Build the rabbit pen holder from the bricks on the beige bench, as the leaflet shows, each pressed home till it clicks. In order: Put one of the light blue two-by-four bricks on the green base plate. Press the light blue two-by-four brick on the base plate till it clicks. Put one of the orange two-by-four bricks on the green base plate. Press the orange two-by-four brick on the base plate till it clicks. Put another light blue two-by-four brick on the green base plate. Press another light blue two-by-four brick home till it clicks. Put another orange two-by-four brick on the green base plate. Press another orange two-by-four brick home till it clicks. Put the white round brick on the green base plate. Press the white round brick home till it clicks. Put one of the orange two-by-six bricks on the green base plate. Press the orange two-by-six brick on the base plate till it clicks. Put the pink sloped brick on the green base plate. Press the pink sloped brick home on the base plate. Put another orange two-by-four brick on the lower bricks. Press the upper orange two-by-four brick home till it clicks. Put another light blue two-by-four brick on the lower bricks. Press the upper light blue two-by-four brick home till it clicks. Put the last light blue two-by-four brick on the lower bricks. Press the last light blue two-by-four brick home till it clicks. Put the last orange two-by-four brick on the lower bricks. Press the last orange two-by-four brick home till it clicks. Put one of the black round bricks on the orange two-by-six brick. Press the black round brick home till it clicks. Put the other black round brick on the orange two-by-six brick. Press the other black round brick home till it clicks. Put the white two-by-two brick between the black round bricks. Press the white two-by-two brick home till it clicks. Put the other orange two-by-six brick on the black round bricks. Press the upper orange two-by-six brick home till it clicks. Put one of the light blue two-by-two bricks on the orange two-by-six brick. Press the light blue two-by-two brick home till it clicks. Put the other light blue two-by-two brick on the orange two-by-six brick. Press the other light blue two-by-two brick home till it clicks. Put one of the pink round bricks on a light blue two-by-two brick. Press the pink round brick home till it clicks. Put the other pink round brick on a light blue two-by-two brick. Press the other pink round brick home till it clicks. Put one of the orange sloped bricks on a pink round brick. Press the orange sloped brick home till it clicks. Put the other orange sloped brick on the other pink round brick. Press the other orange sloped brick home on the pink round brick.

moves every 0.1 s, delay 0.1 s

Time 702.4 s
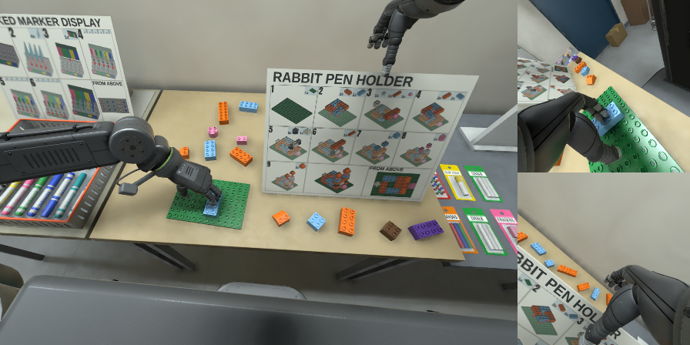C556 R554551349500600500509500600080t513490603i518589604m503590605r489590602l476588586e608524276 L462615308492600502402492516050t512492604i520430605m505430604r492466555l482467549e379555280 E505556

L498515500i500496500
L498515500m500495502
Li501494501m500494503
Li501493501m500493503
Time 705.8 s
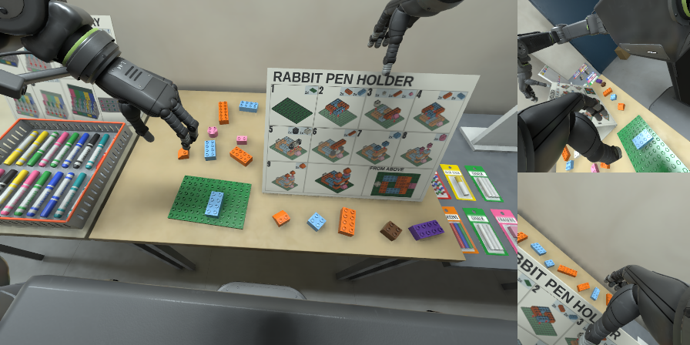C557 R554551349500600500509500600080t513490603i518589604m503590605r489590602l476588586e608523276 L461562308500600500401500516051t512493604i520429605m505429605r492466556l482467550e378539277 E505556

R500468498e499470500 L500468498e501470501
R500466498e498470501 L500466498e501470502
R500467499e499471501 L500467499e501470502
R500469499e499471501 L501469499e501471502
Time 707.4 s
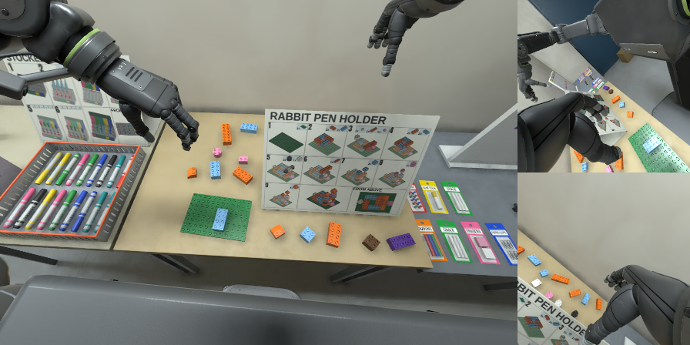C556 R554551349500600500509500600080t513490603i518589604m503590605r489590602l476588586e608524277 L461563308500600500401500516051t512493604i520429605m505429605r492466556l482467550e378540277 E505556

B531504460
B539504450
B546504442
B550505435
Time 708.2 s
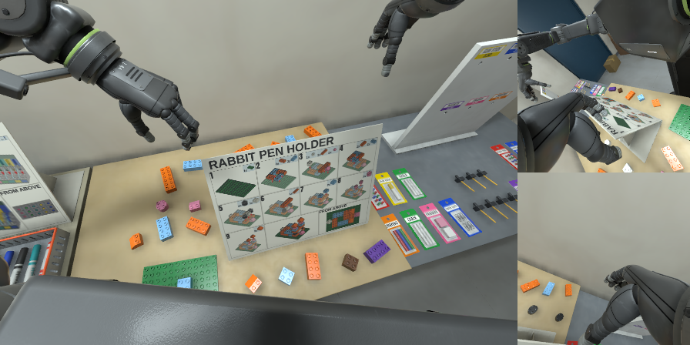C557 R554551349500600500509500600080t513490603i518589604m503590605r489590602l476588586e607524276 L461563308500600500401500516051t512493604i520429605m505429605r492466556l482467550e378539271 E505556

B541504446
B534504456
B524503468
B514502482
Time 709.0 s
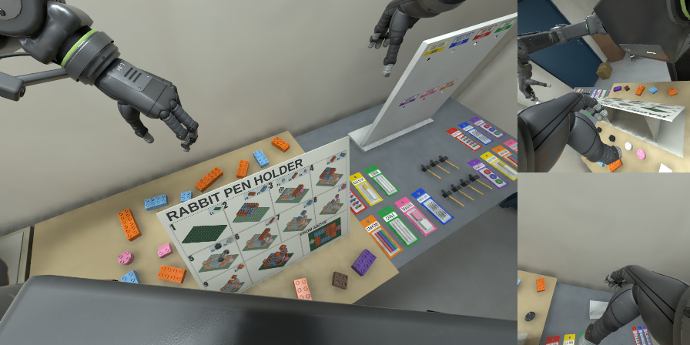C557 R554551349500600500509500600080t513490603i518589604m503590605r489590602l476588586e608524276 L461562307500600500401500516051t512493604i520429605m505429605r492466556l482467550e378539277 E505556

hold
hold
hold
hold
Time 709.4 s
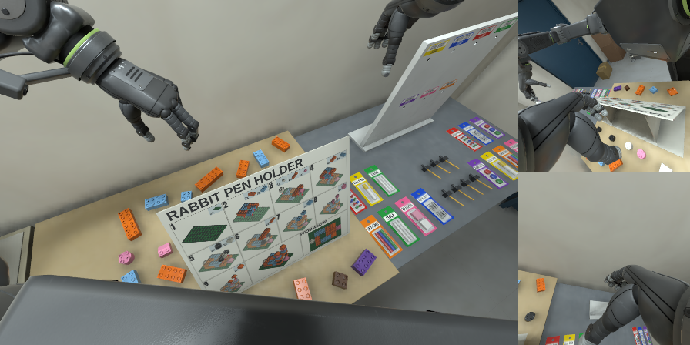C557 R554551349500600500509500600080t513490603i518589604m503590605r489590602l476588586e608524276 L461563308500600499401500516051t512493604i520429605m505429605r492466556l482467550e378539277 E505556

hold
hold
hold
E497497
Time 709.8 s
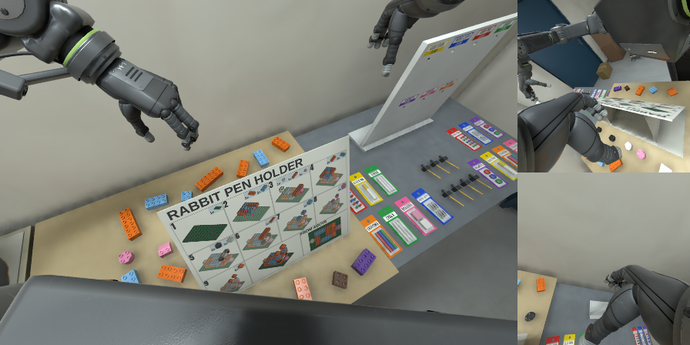C557 R554551349500600500509500600080t513490603i518589604m503590605r489590602l476588586e608524276 L461563308500600500401500516051t512493604i520429605m505429605r492466556l482467550e378539277 E505556

E488488
E479479
E480480
hold
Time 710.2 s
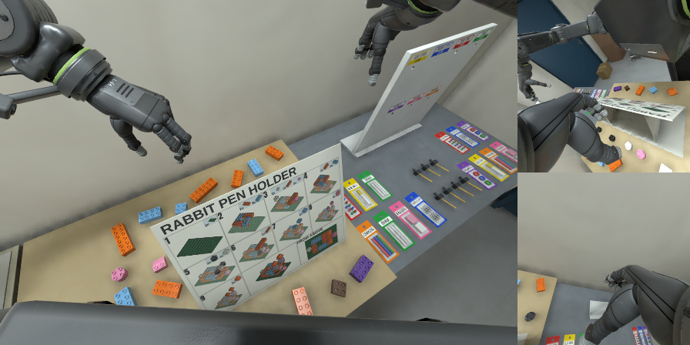C553 R548552351500600500504500600080t513490603i518589604m503590605r489590602l476588586e606525281 L457564305500600500401500511051t512493604i520429605m505429605r492466556l482467550e376540270 E502553

hold
hold
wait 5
Ri501500500r500489501l500497502
Rm501500500r500467495l501480506
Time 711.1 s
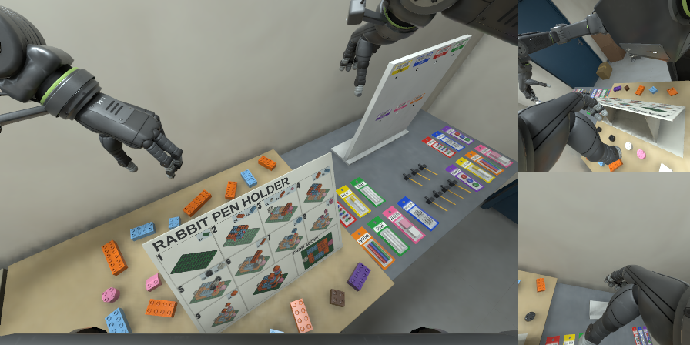C552 R544553352500600500500500600080t513490603i518589604m503590605r489590602l476588586e604525284 L455564303500600500400500508051t512493604i520429605m505429605r492466556l482467550e375541266 E500552

Ri502500500m502500500r501449473l505453495
Rr502458459l506450470
Rr502481461l504470461
Rr501496482l501494473
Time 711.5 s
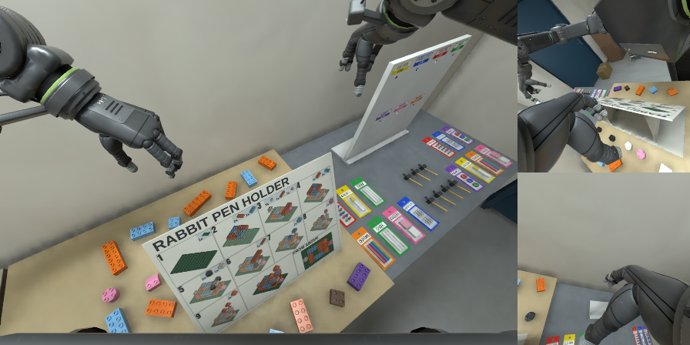C552 R544553352500600500501500600080t513490603i520589604m505590605r491537577l481539579e604525284 L455564303500600500400500508051t512493604i520429605m505429605r492466556l482467550e375541266 E500552

Rl500501489
Rr500500498
Rr500501497l500500498 B500500505
B499500516
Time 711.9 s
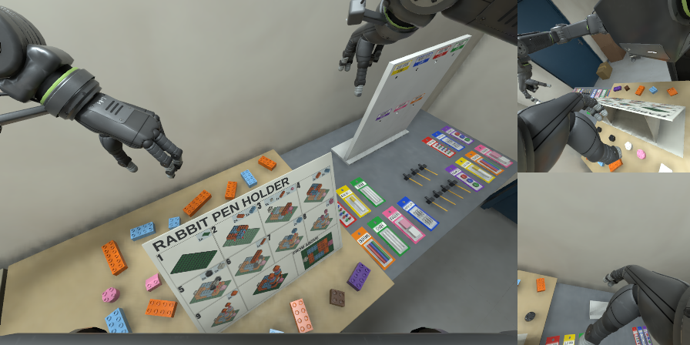C552 R544553352500600500501500600080t513489603i520589604m505590605r492533558l482533552e604525284 L455564303500600500400500508051t512493604i520429605m505429605r492466556l482467550e375541266 E500552

Rr500500499 B498500530
B497500543
B496500555
B496500564
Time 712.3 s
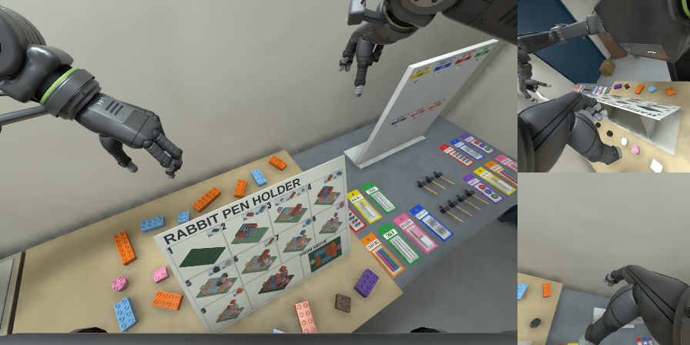C552 R544553352500600500500500600080t513489603i520589604m505590605r492534556l482533551e604525284 L455564303500600500400500508051t512493604i520429605m505429605r492466556l482467550e375541266 E500552

B496499570
B495499573
B495500573
B496500569
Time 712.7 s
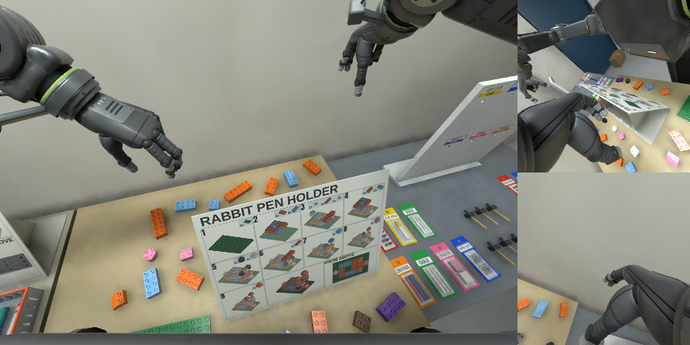C552 R544553352500600500500500600080t513489603i520589604m505590605r492534556l482533551e604525284 L455564303500600500400500508051t512493604i520429605m505429605r492466556l482467550e375541265 E500552

B496499563
B496499555
B497500543
B498500530
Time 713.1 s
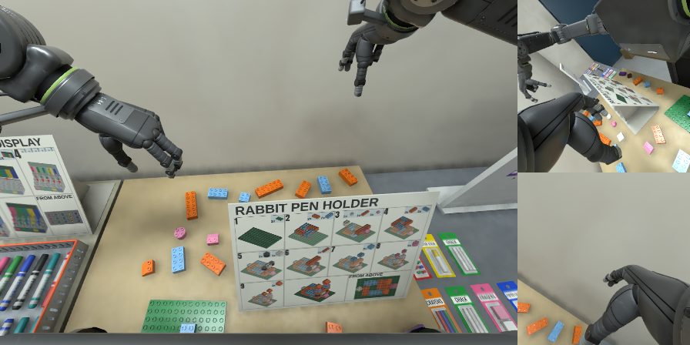C552 R544553352500600500501500600080t513489603i520589604m505590605r492534556l482533551e604525284 L455564303500600500400500508051t512493604i520429605m505429605r492466556l482467550e375541266 E500552

B499500515
hold
hold
hold
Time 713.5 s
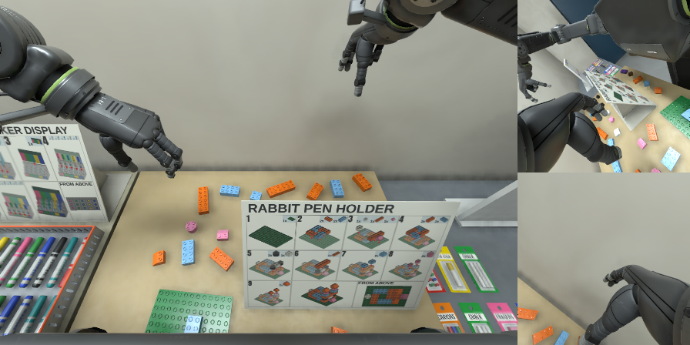C552 R544553352500600500501500600080t513489603i520589604m505590605r492534556l482533551e604525284 L455564303500600500400500508051t512493604i520429605m505429605r492466556l482467550e375541266 E500552

hold
hold
R508513500500504500500t500503501i500494501m500497500e503499496
R516528501500509500500t500509501i500488501m500491500e506498492
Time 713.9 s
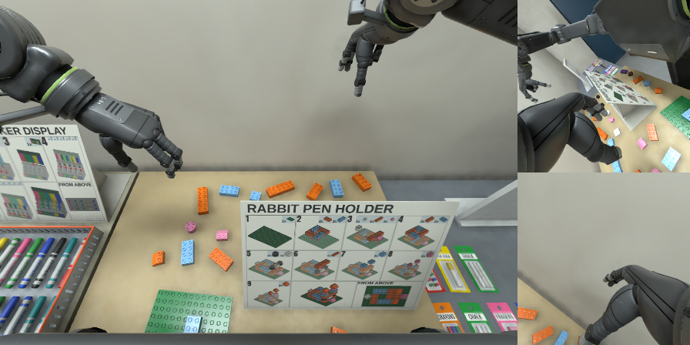C552 R544553352500600500501500600080t513489603i520589604m505590605r492534556l482533551e604525284 L455564303500600500400500508051t512493604i520429605m505429605r492466556l482467550e375541266 E500552

R525543502500515500500t500512501i500486500m500488500e507496489
R530551503500519500500t500512500i500489500m500488500e506494490
R532556503500522500500t500509500i500495500m500490500e504497494
R533558503500523500500i500498500m500495500e503505499
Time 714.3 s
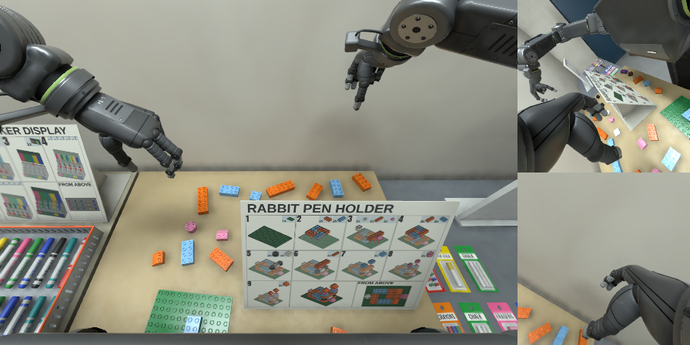C552 R551564353500600500514500599061t513502605i520573605m505577605r492534556l482533551e606524281 L455564303500600500400500508051t512493604i520429605m505429605r492466556l482467550e375541266 E500552

R533558503500524500500t500505500i500497500l500500499e503513504
R533558503500525500500t500512499i500494500m500496499r500500498l500500498e502519508
R534558503501526499500t500503500i500498500m500498500r500500499l501500500e500520510
R534558503501526499500t500497500i500502500m500500501r500500501e498522512
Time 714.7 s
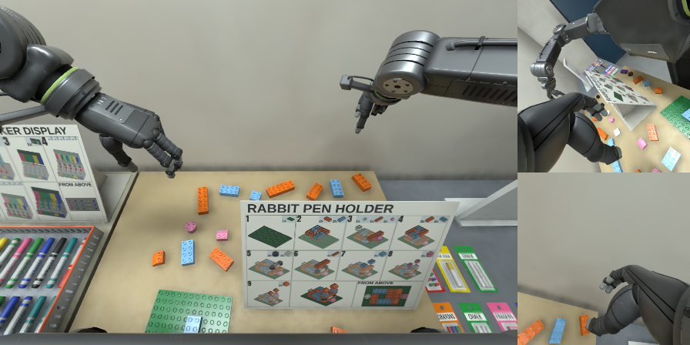C552 R562584355499600499540501591047t513511604i520569605m505571605r492534555l482533550e607527281 L455564303500600500400500508051t512493604i520429605m505429605r492466556l482467550e375541266 E500552

R533558503501526499500m500501500r500500501l500500501e496524514
R532558503500526500500e494523515
R533558503500526500500
R532558503500525500500
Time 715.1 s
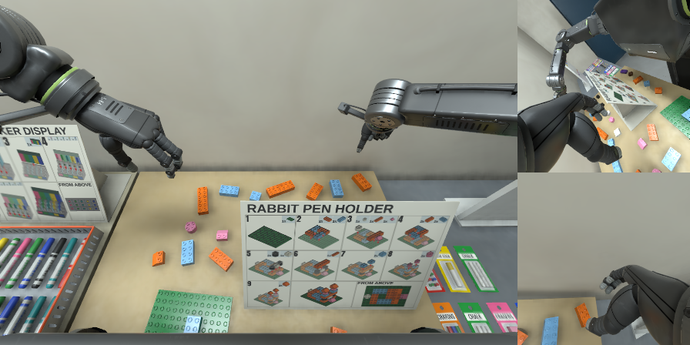C552 R573603356500600500565500576050t513508604i520571605m505571605r492534556l482533550e607535285 L455564303500600500400500508051t512493604i520429605m505429605r492466556l482467550e375541266 E500552

R532559503501524499500
R530559503501523499500
R528558503501521499500
R524555502500519500500
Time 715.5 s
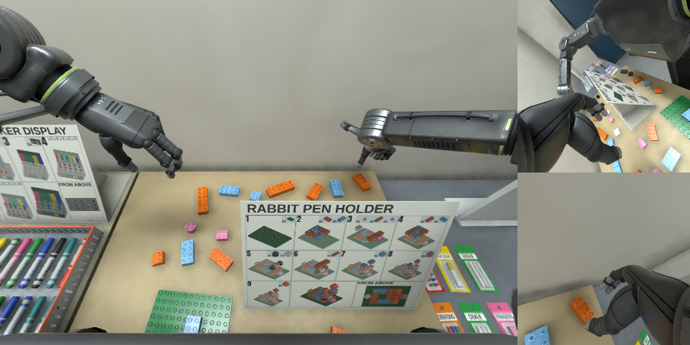C552 R583623358500600500584500554050t513508604i520571605m505571605r492534556l482533550e604544290 L455564303500600500400500508051t512493604i520429605m505429605r492466556l482467550e375541266 E500552

R517545501501513500500
R509533500501508500500
R504519499
R501509499
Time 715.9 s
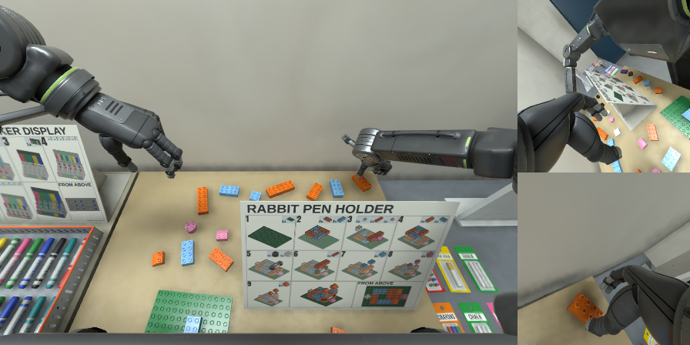C552 R590639358500600500592500539050t513508604i520571605m505571605r492534556l482533550e600553293 L455564303500600500400500508051t512493604i520429605m505429605r492466556l482467550e375541266 E500552

hold
hold
hold
hold
hold
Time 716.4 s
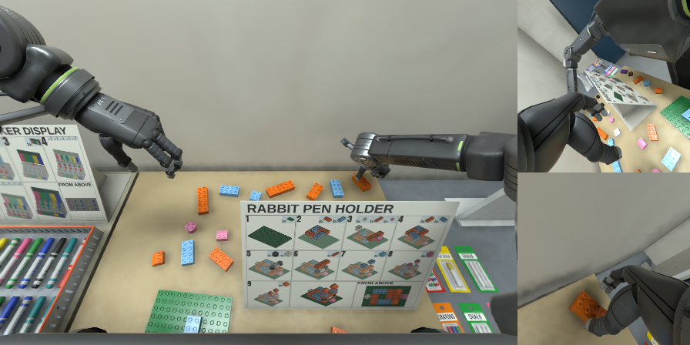C552 R590641358500600500592500538050t513508604i520571605m505571605r492534556l482533550e600555294 L455564303500600500400500508051t512493604i520429605m505429605r492466556l482467550e375541266 E500552

hold
R500498498
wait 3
R499505498
R499510496t500503500i500497500m500498500
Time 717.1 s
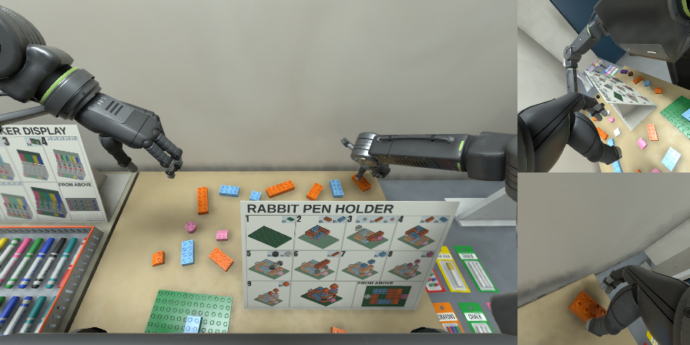C552 R590641358500600500592500538050t513508604i520571605m505571605r492534556l482533550e600555294 L455564303500600500400500508051t512493604i520429605m505429605r492466556l482467550e375541266 E500552

R499516496499501500500t500509500i500492500m500492500
R499518497t500512500i500488500m500488500
R500515499t500511500i500489500m500488500
R499511499t500505499i500497499m500498499
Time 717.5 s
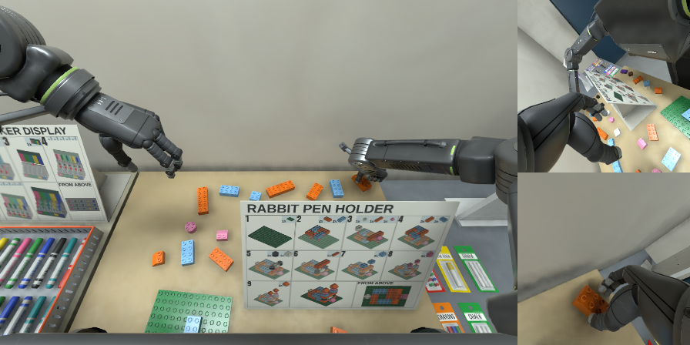C552 R589646357500600499593500537031t513517605i520561605m505561605r492534556l482533550e599557295 L455564303500600500400500508051t512493604i520429605m505429605r492466556l482467550e375541266 E500552

Rt502519494i499491497m500493497r500500498l500500498
R500504499t504535485i498483495m499485494l501500498
Rt506541479i498478493m499480492r500500497l501500498
Rl501500498
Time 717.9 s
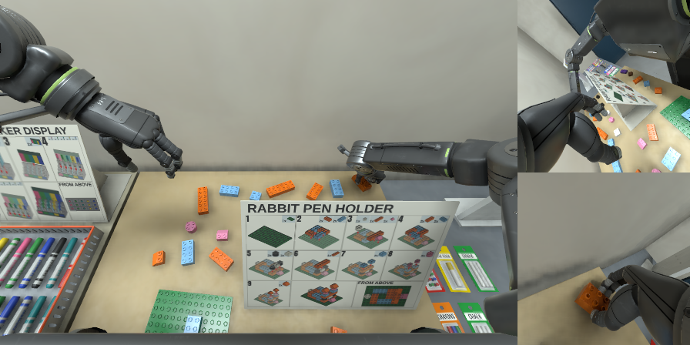C552 R589648358500600500593500537025t512521604i520559605m505559604r492534553l482533548e598559295 L455564303500600500400500508051t512493604i520429605m505429605r492466556l482467550e375541266 E500552

Rt506541479i497477492m500479492r500500498
Rt505539480i496478492m500480492r500500498l500500498
Rt504536483i497481493m499483493r500500498l500500498
Rt504532487i498484495m499486495r500500498
R499493498500497500500t503527490i499487496m499488496r500500498l500501498e502491499
R496476496500493500500t503525492i498487497m500489497r500501498
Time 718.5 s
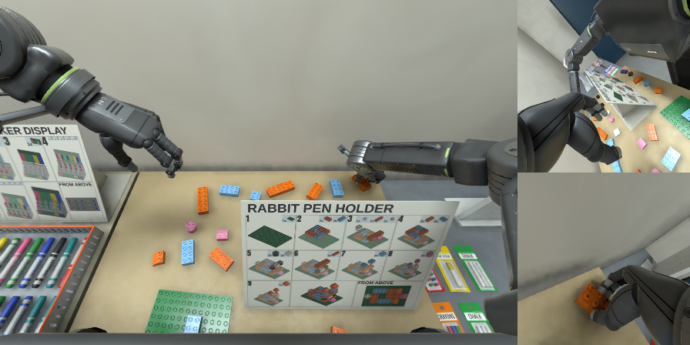C552 R590648358500600499593500537025t512520604i520558605m505559604r492533550l482533545e598559296 L455564303500600500400500508051t512493604i520429605m505429605r492466556l482467550e375541266 E500552

R489459493501486500500t503523492i498488497m500489496
R480445488501477500500t503522493m500490496r500501499l500501499
R472440483500469500500t502521493i499488497e525464475
R466439480500464500500r499501499l500501499e524466473
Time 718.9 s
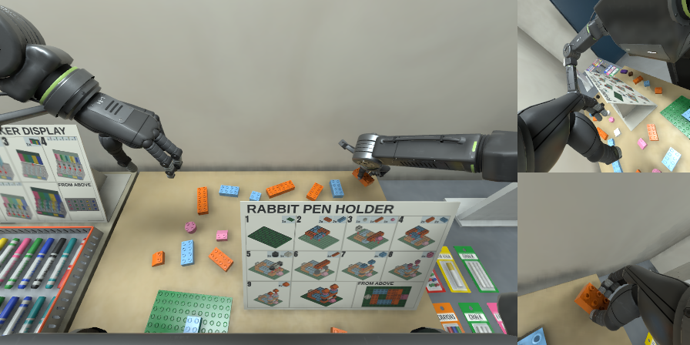C552 R585635355500600500585500553026t513520604i519559605m505559605r492534548l482534544e603552291 L455564303500600500400500508051t512493604i520429605m505429605r492466556l482467550e375541265 E500552

R463440479500461500500t502523493i499487497e522468471
R461440478500459500500t502526491i499486496m499488496
R461441478499458500500t502527491r500501499e522483468
R461442477499457500500e520490469
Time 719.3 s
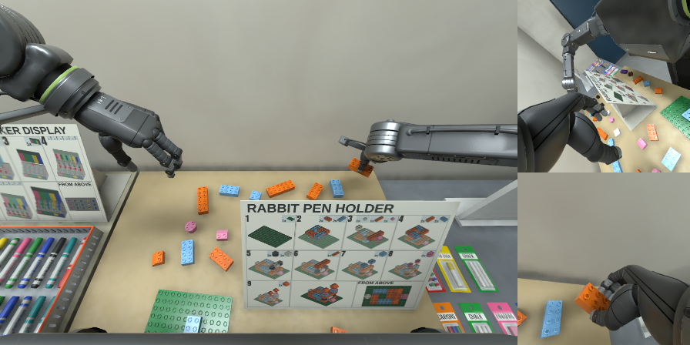C552 R573615349500600501554499584026t513520604i520559605m505559605r491535547l482535543e610541282 L455564303500600500400500508051t512493604i520429605m505429605r492466556l482467550e375541266 E500552

R462442478500456500500t502526491e517491471
R462442478500456500500e513488474
R461442478500456500500t503524492i498487496m500489496e508484479
R461441478500456500500
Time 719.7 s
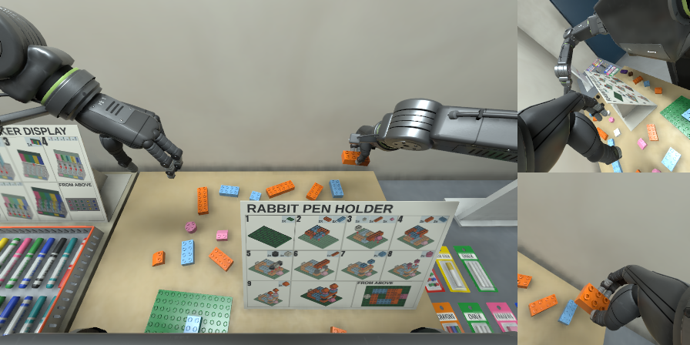C552 R561597342501600500509500600026t512520604i520559605m505559605r491536547l482535543e616537273 L455564303500600500400500508051t512493604i520429605m505429605r492466556l482467550e375541266 E500552

R460441478500457500500
R460440477500458501500
R461441478500460501500
R462442478500463501500
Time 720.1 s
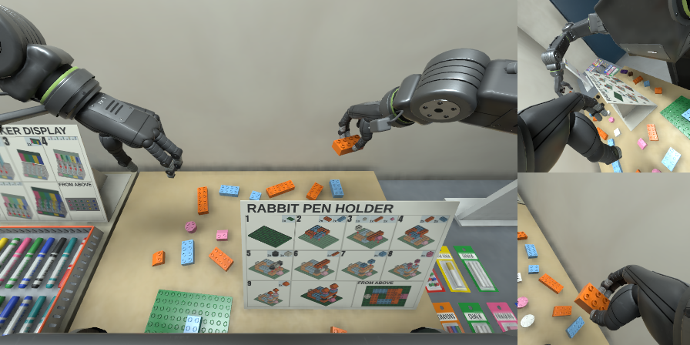C552 R548578335501600501462500592026t513520604i520559605m505559605r491536547l482535543e617532268 L455564303500600500400500508051t512493604i520429605m505429605r492466556l482467550e375541266 E500552

R466449481500469501500t502525491m500488496
R473460484499476501500
R482473489499484501500e492487505
R490485493
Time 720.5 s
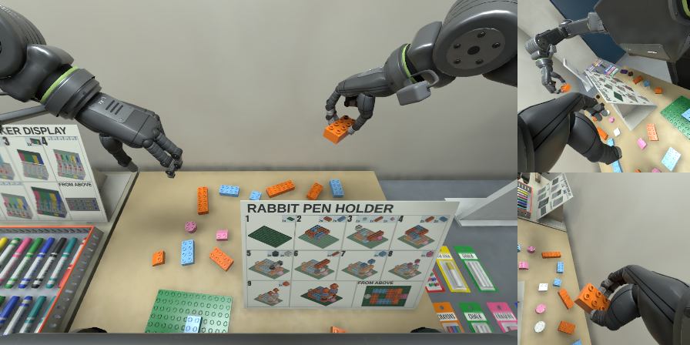C552 R537563330501600501434500575026t513520604i520559605m506559605r491536547l482535543e615527270 L455564303500600500400500508051t512493604i520429605m505429605r492466556l482467550e375541266 E500552

R496493496
hold
hold
hold
B499500501
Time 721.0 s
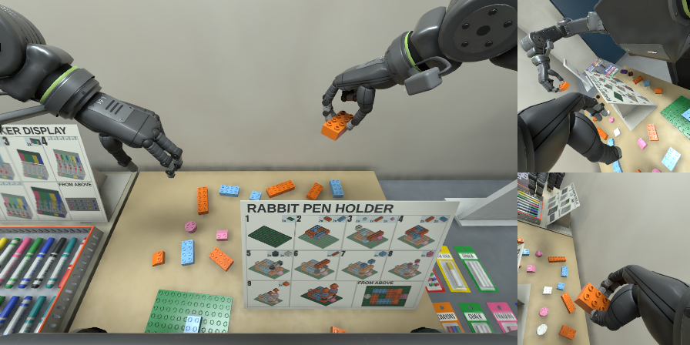C552 R536560329500600500430500571026t513520604i520559605m506559605r491536547l482535543e614524270 L455564303500600500400500508051t512493604i520429605m505429605r492466556l482467550e375541266 E500552

B493503508
B481509521
B467514535
R495496493 B456518546
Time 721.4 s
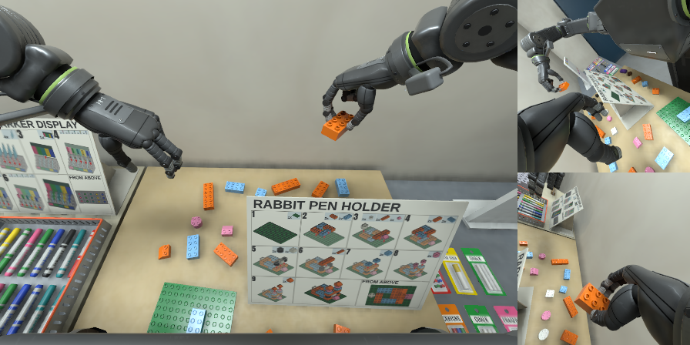C552 R535561328499600499430500571026t513520604i520559605m506559605r491536547l482535543e614524267 L455564302499600499400499508051t512493604i520429605m505429605r492466556l482467550e375541267 E500552

B449520553
B446521556
B447521555
R503501502500500500500 B453519549
